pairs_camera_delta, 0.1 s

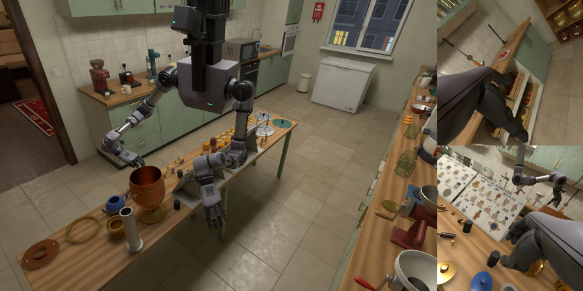R -491 128 1468, 35 75 57, 88 -5 -48, 33, tips 15 23 124, 23 71 125, 5 71 125, -11 40 66, -27 38 60. L -31 299 989, 18 89 43, -15 -40 90, 96, tips 15 12 123, 26 -105 124, 5 -106 125, -16 -106 122, -40 -102 103. Base. Camera 1117, 4 -83 -55

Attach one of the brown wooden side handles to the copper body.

R: position x=-12 y=-5 z=+47 rotation rx=-1.2 ry=-6.5 rz=+1.5 grip=+1 thumb thumb_x=+0 thumb_y=+0 thumb_z=+0 index index_x=+0 index_y=+0 index_z=+0 middle middle_x=+0 middle_y=+0 middle_z=+0 ring ring_x=+0 ring_y=+0 ring_z=-1 little little_x=+0 little_y=+0 little_z=+0 | L: position x=+0 y=+0 z=+0 rotation rx=-0.1 ry=+0.0 rz=+0.1 | base forward=+0 left=+0 turn_left=+0.0
